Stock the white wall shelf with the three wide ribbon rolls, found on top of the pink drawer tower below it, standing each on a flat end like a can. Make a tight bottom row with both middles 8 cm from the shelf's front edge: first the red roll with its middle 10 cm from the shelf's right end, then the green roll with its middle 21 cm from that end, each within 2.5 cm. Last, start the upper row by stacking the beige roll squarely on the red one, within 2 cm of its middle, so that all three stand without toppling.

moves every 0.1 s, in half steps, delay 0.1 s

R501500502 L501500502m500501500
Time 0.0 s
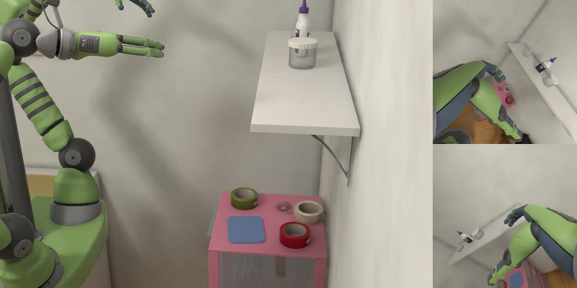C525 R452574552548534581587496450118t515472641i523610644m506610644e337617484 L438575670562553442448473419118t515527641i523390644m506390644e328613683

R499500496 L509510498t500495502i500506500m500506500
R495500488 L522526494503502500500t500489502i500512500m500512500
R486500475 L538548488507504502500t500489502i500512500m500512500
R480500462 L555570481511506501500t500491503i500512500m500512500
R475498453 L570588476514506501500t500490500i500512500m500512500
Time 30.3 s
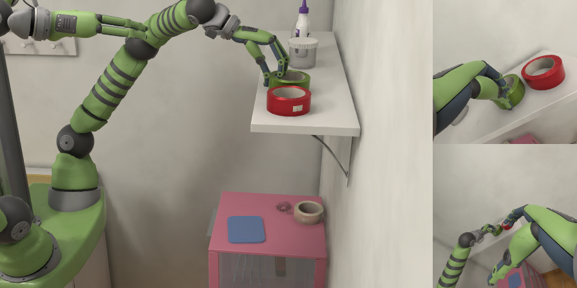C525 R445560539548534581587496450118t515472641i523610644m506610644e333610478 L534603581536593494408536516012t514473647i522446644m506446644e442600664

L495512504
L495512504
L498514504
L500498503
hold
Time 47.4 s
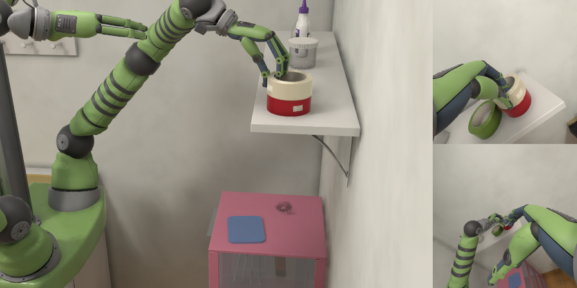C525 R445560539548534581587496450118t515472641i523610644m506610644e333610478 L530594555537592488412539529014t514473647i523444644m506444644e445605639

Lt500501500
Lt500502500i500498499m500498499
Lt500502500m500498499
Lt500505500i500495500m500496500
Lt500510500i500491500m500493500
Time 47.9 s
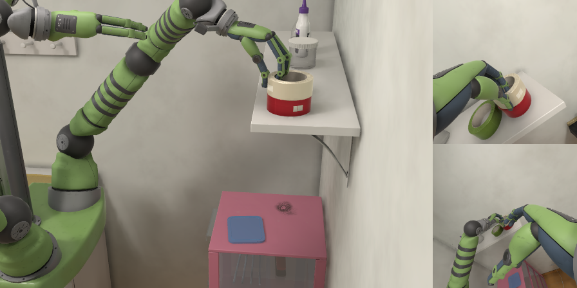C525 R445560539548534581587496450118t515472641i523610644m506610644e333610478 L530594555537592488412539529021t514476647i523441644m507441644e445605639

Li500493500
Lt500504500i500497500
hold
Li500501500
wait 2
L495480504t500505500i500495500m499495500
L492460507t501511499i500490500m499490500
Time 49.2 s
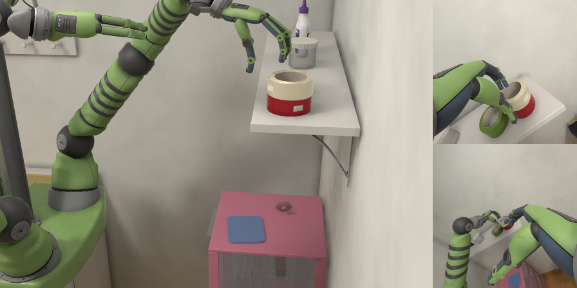C525 R445560539548534581587496450118t515472641i523610644m506610644e332610478 L524581559537592488412539529074t515504645i523415644m506415644e439600636

L391466579e463452631
L390494581e458458646
L392514577e447464642
L403526569
L415530558
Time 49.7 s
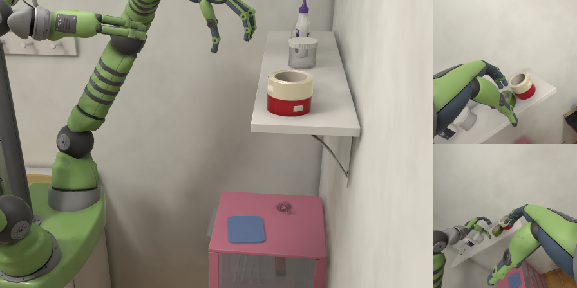C525 R445560539548534581587496450118t515472641i523610644m506610644e333610478 L503576575538592488413540529075t515505644i523414644m506414644e429591664

L433528545
L450522534
L469514522
hold
hold
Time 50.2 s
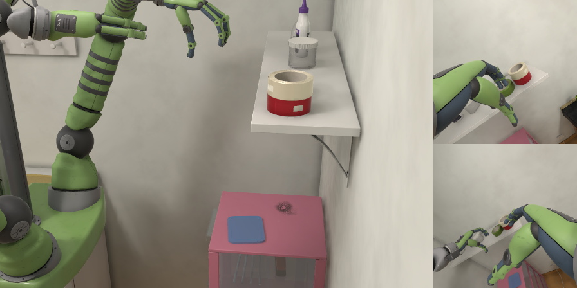C525 R445560539548534581587496450118t515472641i523610644m506610644e333610478 L491581582538592488413539529075t515505644i523414644m506414644e419588675

hold
hold
hold
hold
hold
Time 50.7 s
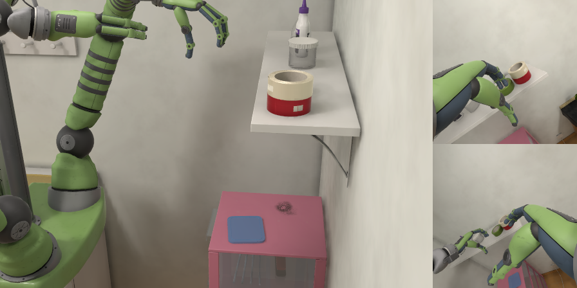C525 R445560539548534581587496450118t515472641i523610644m506610644e333610478 L491581582537592488413539529075t515505644i523414644m506414644e419588675

hold
hold
hold
hold
hold
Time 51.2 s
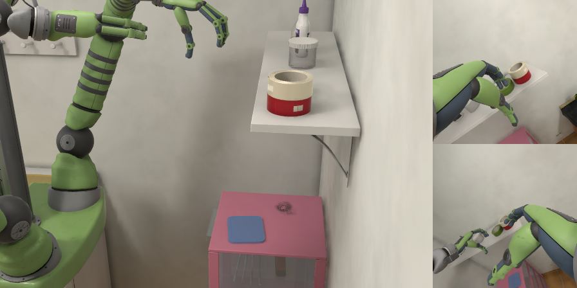C525 R445560539548534581587496450118t515472641i523610644m506610644e333610478 L491581582537592488413539529075t515505644i523414644m506414644e419588675

done
